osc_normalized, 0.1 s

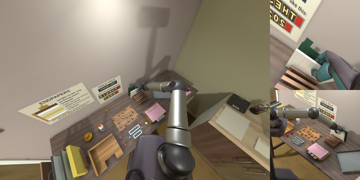R 671 295 118, 10 12 -99, 63 76 16, 6, tips 16 39 122, 21 59 124, 4 61 124, -12 62 122, -27 64 109. Base. Camera 17 171 974, 60 14 -79, 22 -97 0

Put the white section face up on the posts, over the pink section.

[-0.001, -0.001, -0.006, 0.004, 0.000, -0.002, 0.95, 0.002, 0.022, -0.008, 0.001, -0.011, -0.003, 0.000, -0.007, -0.004, 0.000, -0.015, 0.000, 0.000, -0.015, 0.000, 0.000, 0.000, 0.000]
